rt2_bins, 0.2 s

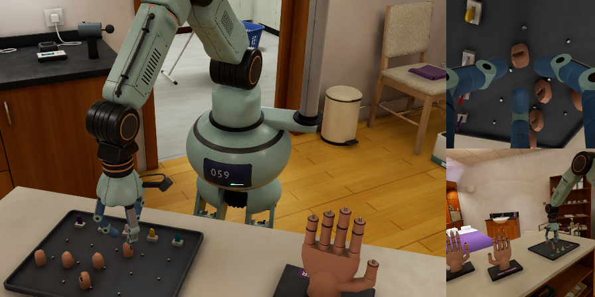R 505 -111 71, 0 0 -100, 97 -22 0, 30, tips 0 -23 146, 20 12 147, -20 11 146. Base. Camera 1192 267 684, -85 -21 -48, -25 97 1

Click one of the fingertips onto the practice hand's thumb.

0 127 128 119 128 127 128 202 128 128 128 128 128 128 128 128 128 128 128 128
